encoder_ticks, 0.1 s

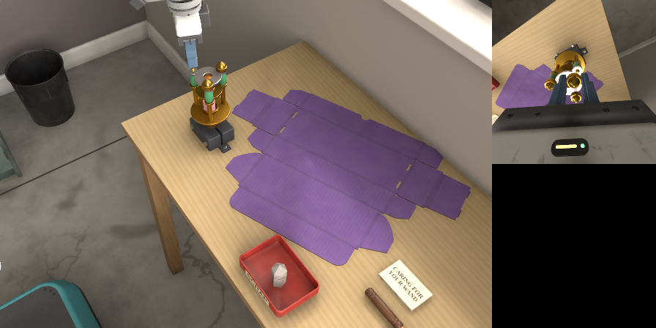R joints -2 37 80 0 63 -153, 680 26 232, 1 -1 -100, 41 91 0, 23. Torso joints 482. Camera 292 -730 926, 36 51 -78, 82 -58 -1
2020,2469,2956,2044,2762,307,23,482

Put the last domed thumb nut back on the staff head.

2015,2485,2964,2045,2737,159,17,482
